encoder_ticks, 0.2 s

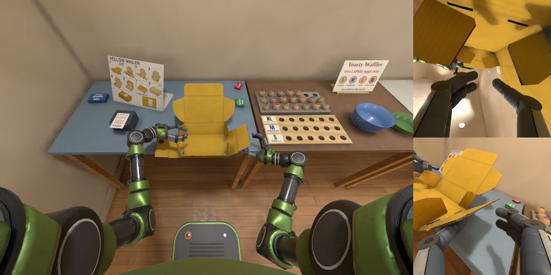R joints 30 -3 103 71 -103 -6, 549 -231 907, 84 52 -15, 53 -76 36, 48, tips 0 -33 145, 12 32 147, -12 32 147. L joints 14 7 95 66 -64 -162, 581 116 926, 7 -96 -26, 99 10 -11, 26, tips 0 27 146, 12 -16 147, -12 -16 147. Torso joints 579. Base. Camera 105 0 1574, 57 0 -82, 0 -100 0
2384,2017,3214,2859,874,1983,48,0,-33,145,12,32,147,-12,32,147,2207,2131,3133,2795,1315,200,26,0,27,146,12,-16,147,-12,-16,147,579,0,0,2048

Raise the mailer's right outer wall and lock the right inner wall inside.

2387,2015,3217,2860,870,1983,48,0,-33,145,12,32,147,-12,32,147,2208,2129,3136,2794,1314,200,17,0,20,144,12,-13,145,-12,-13,145,580,0,0,2048
